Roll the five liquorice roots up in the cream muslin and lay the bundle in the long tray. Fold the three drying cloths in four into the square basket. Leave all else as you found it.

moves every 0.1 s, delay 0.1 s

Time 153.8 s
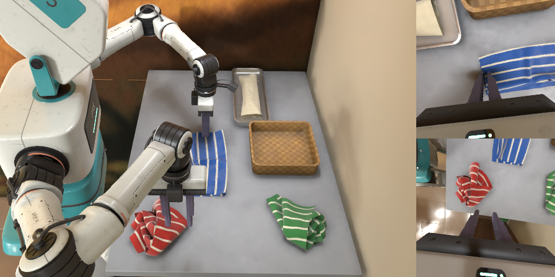C544 R483703392500600500600500499039e444638327 L498734503500600500499500400012e452660562

L501489499
L501487499
L501488497500501500540
L501493494
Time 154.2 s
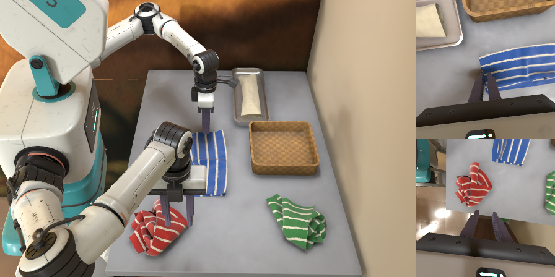C544 R483703392500600500600500499039e444638327 L499730503500600500499500400012e452658561

L501498491e505495493
L501501484
L501502478
L500502473
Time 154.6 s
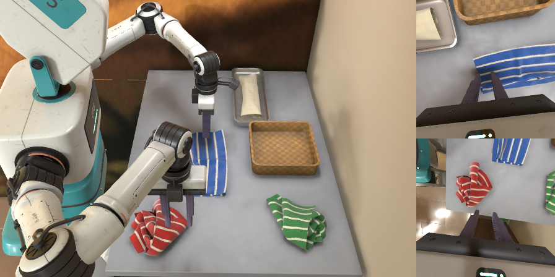C544 R483703392500600500600500499039e444639327 L499729497500600500499500400041e454657558

L500502470
L501502468
L501502468
L500502470
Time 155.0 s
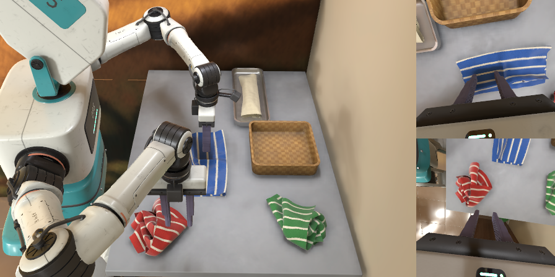C544 R483703392500600500600500499039e444638327 L499730484500600500499500400052e461657550

L500502472
L500502477
L501501482
L501500490
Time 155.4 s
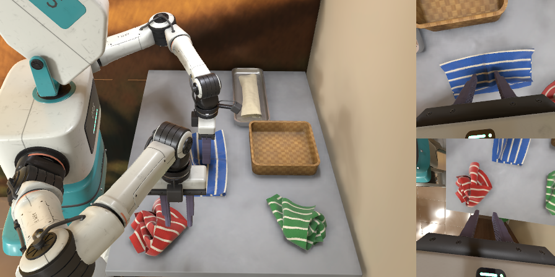C544 R483703392500600500600500499039e444638327 L499730473499600500499500400052e466657540

L500500497
hold
hold
hold
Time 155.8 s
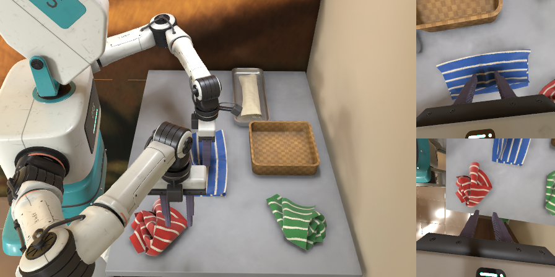C544 R483703392500600500600500499039e444639327 L499730471500600500499500400052e467657538

L500504500
L500507500
L500508500
L500508500
L500507500
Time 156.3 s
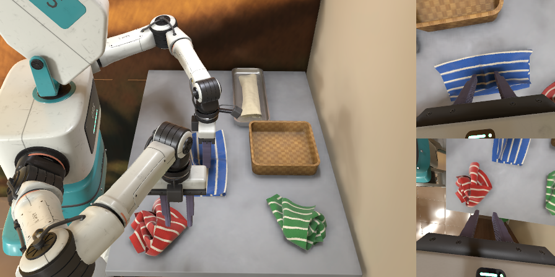C544 R483703392500600500600500499039e444639327 L499733471500600500499500400052e467659538

L500505500
L500504500
L500503500
hold
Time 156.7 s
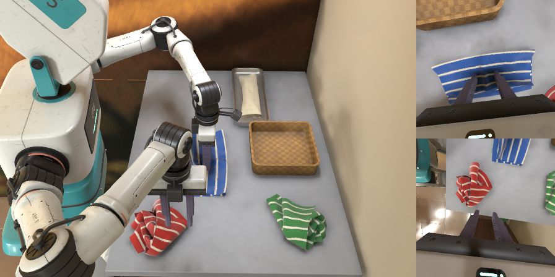C544 R483703392500600500600500499039e444639327 L499735471500600500499500400052e467659538

L500502500500500500495
hold
hold
hold
L500502501500500500496
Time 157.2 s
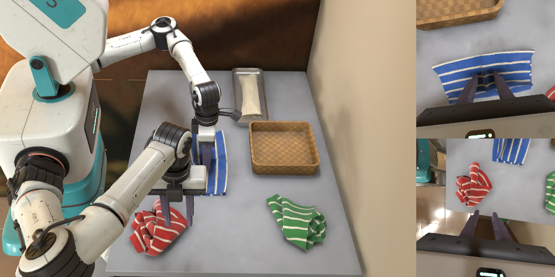C544 R483703392500600500600500499039e444639327 L499735471500600500499500400047e467659538

hold
hold
L500502501501500500496
hold
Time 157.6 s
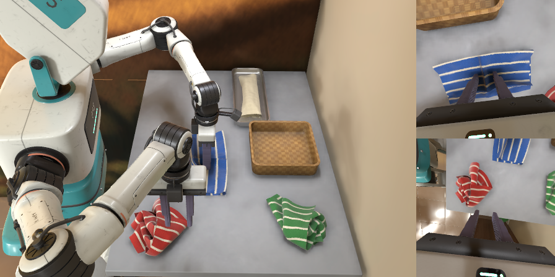C544 R483703392500600500600500499039e444639327 L499735471500600500499500400043e467659538

hold
L499502501500499500496
hold
hold
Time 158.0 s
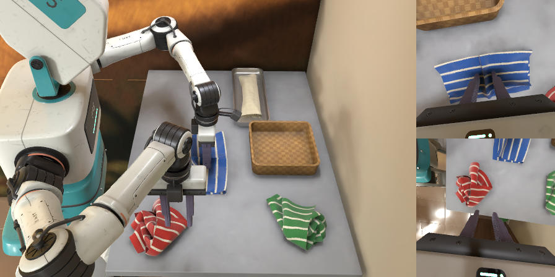C544 R483703392500600500600500499039e444639327 L499735471501600500499500400036e467659538

L500502500500500501496
hold
hold
hold
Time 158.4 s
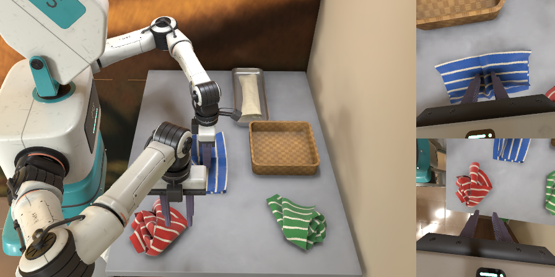C544 R483703392500600500600500499039e444639327 L499735471500600500499500400032e467659538

L500502501500500500496
hold
hold
hold
L499502500501500500495
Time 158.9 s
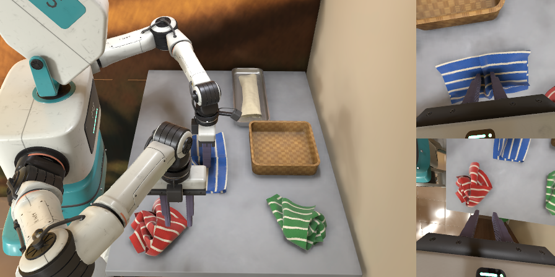C544 R483703392500600500600500499039e444639327 L499735471500600500499500400028e467659538

hold
hold
hold
L500502501500500501496
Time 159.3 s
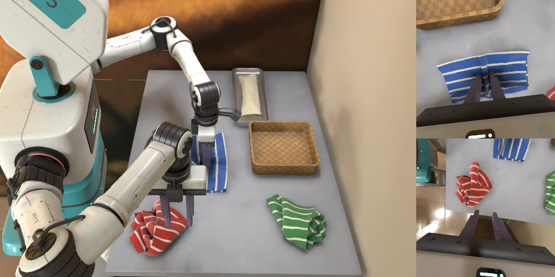C544 R483703392500600500600500499039e444639327 L499735471500600500499500400023e467659538

hold
L500502501500500500500
hold
L500502501500500500496
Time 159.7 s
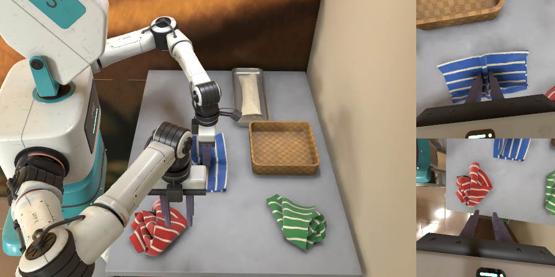C544 R483703392500600500600500499039e444639327 L499735471500600500499500400019e467659538

hold
hold
hold
L499502500500500500495
hold
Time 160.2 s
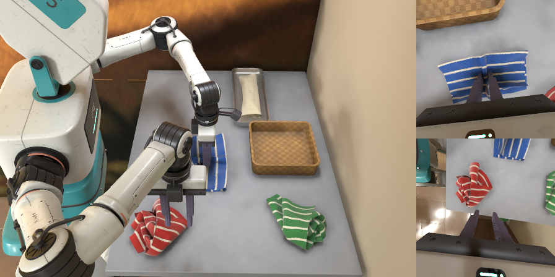C544 R483703392500600500600500499039e444639327 L499735471500600500499500400016e467659538

hold
hold
L500502501500500501497
hold
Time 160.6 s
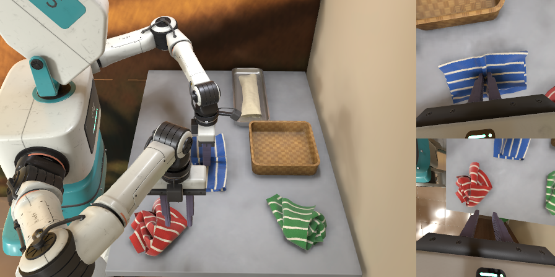C544 R483703392500600500600500499039e444639327 L499735471500600500499500400008e467659539

hold
hold
L500502500501500500495
hold
hold
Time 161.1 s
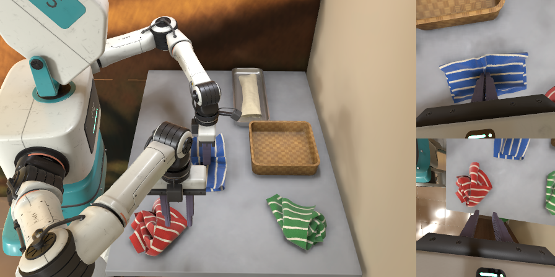C544 R483703392500600500600500499039e444639327 L499735471500600500499500400003e467659538

hold
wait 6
L499497500
L499492500
L500487500
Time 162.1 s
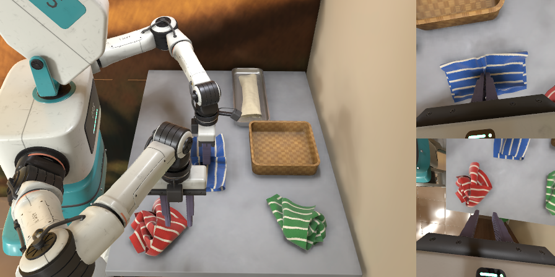C544 R483703392500600500600500499039e444639327 L499734471500600500499500400003e467659538

L500485500
L500485500
L501486500e498490500
L501488500
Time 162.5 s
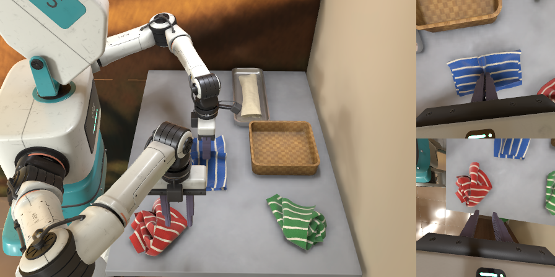C544 R483703392500600500600500499039e444639327 L499728471500600500499500400003e466656538

L500491500
L500495500
hold
hold
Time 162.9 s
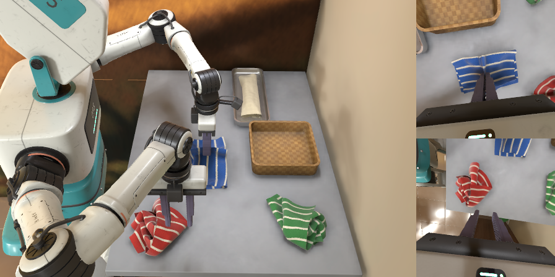C544 R483703392500600500600500499039e444638327 L499725471500600500499500400003e466654538

hold
L500492500500501500500
L500483501500502499500
L501478501500503499500
L501476501500503499500
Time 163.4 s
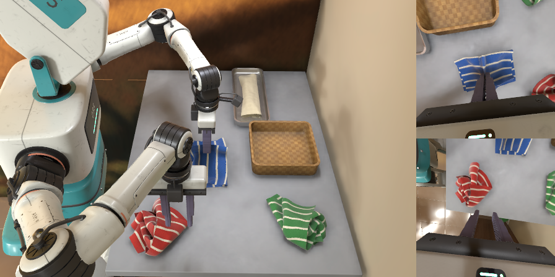C544 R483703392500600500600500499039e444638327 L499721471501600500498500400003e466652538

L501475501500503499500
L501474501500504499500
L501476500500504499500
L502479501500504499500
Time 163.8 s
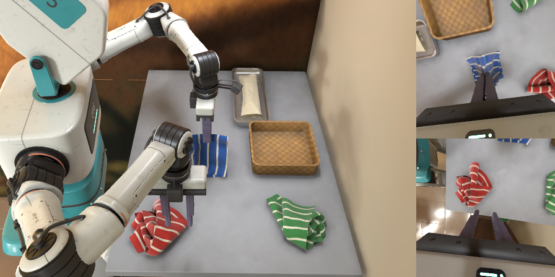C544 R483703392500600500600500499039e444638327 L500710472502600500492500400003e464647538

L502481501500506499500
L503483502501507498500
L504485502501509498500
L504485503500510498500
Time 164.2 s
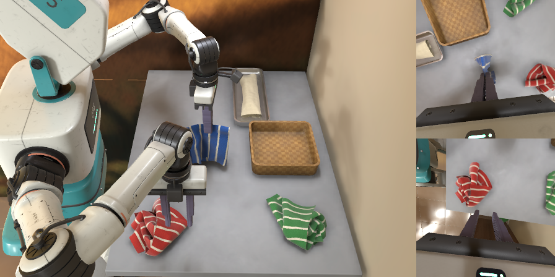C544 R483703392500600500600500499039e444638327 L501702472504600500484501401003e463644538

L505488503500512499500
L506491504501513499500
L507494504502515498500
L507496504501516498500
